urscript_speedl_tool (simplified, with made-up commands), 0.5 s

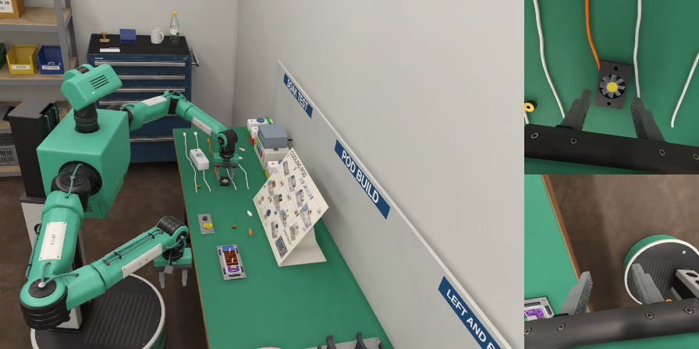R -178 1054 980, 1 100 0, -97 1 -23, 55. L -64 1134 1717, 0 100 0, 100 0 6, 54. Base. Camera 1167, 5 54 84, 100 -10 0

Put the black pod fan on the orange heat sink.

right: speedl(in_tool([0.000, 0.000, 0.000, 0.00, 0.00, 0.00]), a=5)
right: rq_move(127)
left: speedl(in_tool([-0.001, -0.001, 0.031, 0.00, 0.00, 0.00]), a=5)
left: rq_move(129)
set_base([0.000, 0.000, 0.000])
